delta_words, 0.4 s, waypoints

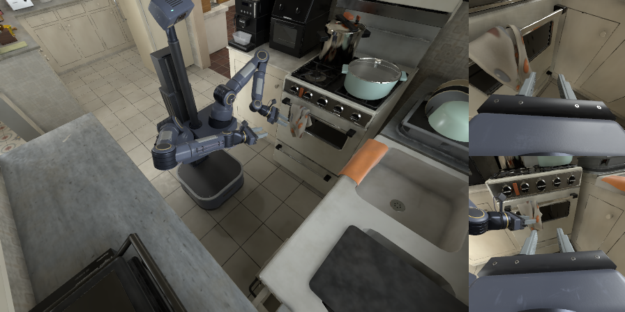R 106 800 814, 84 28 47, 49 0 -87, 40. L 277 921 1018, 86 46 -22, -24 0 -97, 44. Camera 1665, -5 77 63, 100 6 0

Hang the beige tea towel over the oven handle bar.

R up 1 tipright 1 L left 33 up 21 away 3 tipaway 0
